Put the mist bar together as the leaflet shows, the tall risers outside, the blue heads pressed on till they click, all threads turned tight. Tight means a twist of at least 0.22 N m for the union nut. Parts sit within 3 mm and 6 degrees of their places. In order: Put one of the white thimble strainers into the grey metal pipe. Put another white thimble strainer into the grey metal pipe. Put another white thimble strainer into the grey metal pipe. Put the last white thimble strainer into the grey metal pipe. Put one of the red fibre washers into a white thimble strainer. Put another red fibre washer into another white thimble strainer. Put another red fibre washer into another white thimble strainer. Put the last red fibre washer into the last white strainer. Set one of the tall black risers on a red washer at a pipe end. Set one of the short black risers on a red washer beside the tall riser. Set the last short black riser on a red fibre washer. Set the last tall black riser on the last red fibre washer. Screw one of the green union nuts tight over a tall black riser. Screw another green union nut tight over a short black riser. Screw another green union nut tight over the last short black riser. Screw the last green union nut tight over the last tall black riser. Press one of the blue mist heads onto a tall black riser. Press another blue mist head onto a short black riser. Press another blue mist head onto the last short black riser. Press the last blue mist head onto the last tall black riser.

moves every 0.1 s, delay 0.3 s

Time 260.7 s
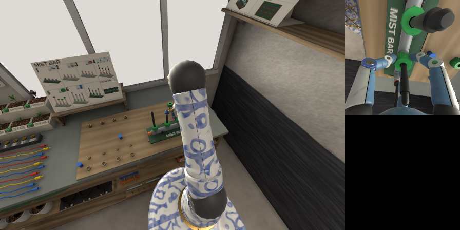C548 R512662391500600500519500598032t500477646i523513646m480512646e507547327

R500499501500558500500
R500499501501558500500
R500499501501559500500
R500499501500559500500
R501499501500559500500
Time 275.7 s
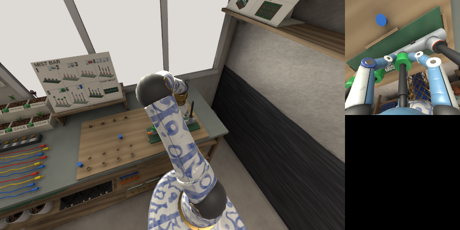C548 R511663391500600500581500442031t500477646i522510646m481514646e490555327

R500498499500506500500
R500497499500511500500t501520490i469491483m520478485
R500497500499513500500
R500497500499512500500t501520490i468493483
R500497500500508500500
Rt501520491m519476485
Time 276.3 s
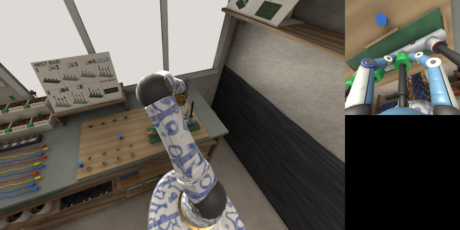C548 R511663391501600500576500436031t500477646i522510646m481514646e489555327

hold
Rt501520491i467494483
R500500500500500500500
hold
Rt501520491i467495483m518475485
Rt501520491
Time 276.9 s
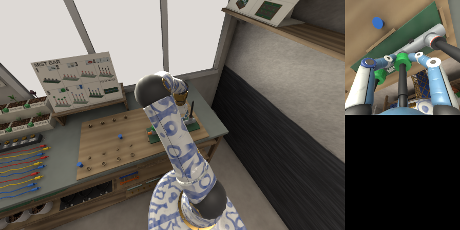C548 R511663391501600500571499430031t500477646i522510646m480514646e488556327

Rt501517492i471495485m516478487
Rt500507497i488497495m508492496
Rt500499500i501500500m500501500
Rt500499500m499500500
Rt500498500i501501500m498500500
Ri500502500
R500499499
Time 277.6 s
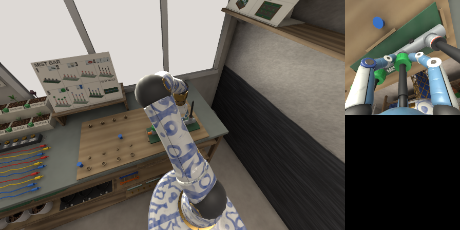C548 R511663391501600500572499430035t500475646i524510647m479516646e488556327

R500491499500502500500t500495500i504504500m495501500
R500480499t500495500
R500467500m496500500
R501457500i501502499
R501451500t500496500i502503499m496501500
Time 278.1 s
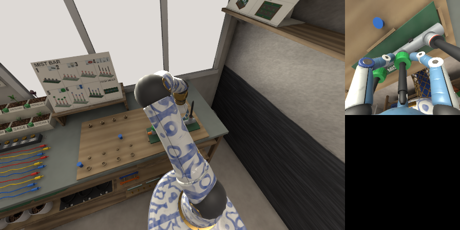C548 R511659391501600500570499429044t500470646i526514647m475516646e489554325

R500450500i502502500m497501500
R498462507498490499500
R495477516497478497500
R493495525497466496500
R491507529498458495500
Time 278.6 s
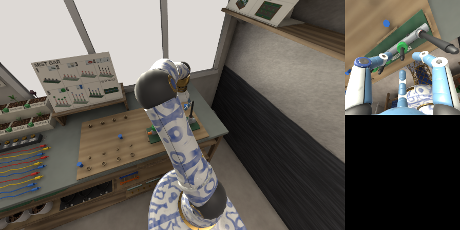C548 R511636392501600500574499432052t500466646i529517646m471517646e493546318

R490515531498454494500
R490518532499453493500
R490521532501453493500
R490522531502453494500
R490523531504453495500
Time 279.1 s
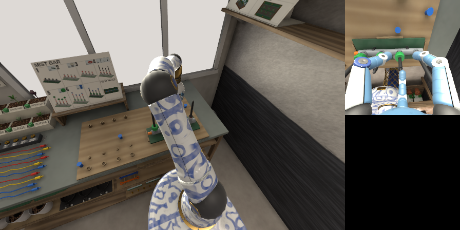C548 R507640407512599499599488500052t500465646i529517647m471517646e493555329

R490525531505453495500
R491527531506454495500
R491528531506453496500e507511513
R491530530506454497500
R492531528507456498500
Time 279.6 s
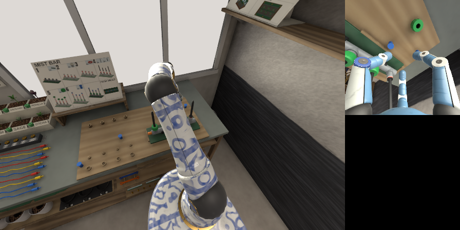C548 R502652424515597517565477573052t500465646i530517647m471517646e494562337

R494527522506466500500
R496521515505477501500
R498513508503488501500
hold
hold
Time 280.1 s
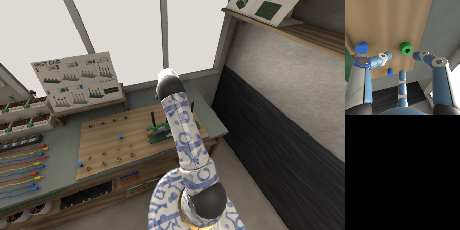C548 R498667437500595532503468595052t500465646i530517647m471517646e502568345

hold
R497508502500500500500
R494517504
R494520504
R498518502t500502500i499500500m501499500
